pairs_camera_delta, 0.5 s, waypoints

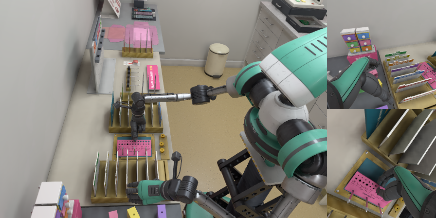R -145 152 1320, 0 100 -1, -9 1 100, 10, tips 15 35 124, 24 60 125, 6 60 125, -10 42 57, -22 41 52. L -65 279 940, -17 26 95, 98 -4 18, 96, tips 15 12 123, 21 -106 124, 4 -106 125, -13 -107 122, -28 -104 102. Base. Camera 1001, 9 -75 -65

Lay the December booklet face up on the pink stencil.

R: position x=+1 y=-27 z=-5 rotation rx=+13.4 ry=-14.5 rz=-2.3 grip=+3 thumb thumb_x=+0 thumb_y=-2 thumb_z=+0 index index_x=+0 index_y=+2 index_z=+0 middle middle_x=+0 middle_y=+1 middle_z=+0 ring ring_x=+0 ring_y=-3 ring_z=+8 little little_x=+0 little_y=-1 little_z=+6 | L: position x=+0 y=+0 z=+0 | base forward=+0 left=+0 turn_left=+0.0
